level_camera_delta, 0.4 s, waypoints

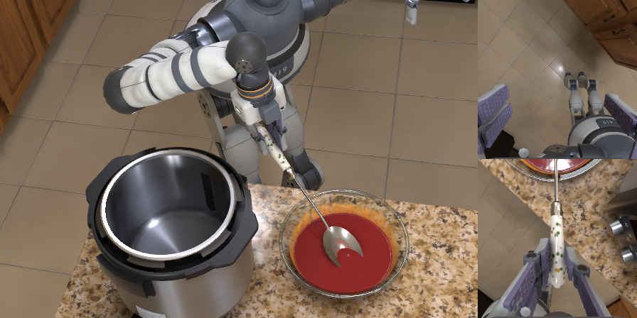R -22 1045 906, 12 99 1, -86 11 -50, 20. L 327 986 1189, 0 100 0, -84 0 -54, 120. Camera 1200, -6 77 64, 100 8 0

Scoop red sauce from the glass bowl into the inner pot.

R509510487503501503480 L500500500500500500500
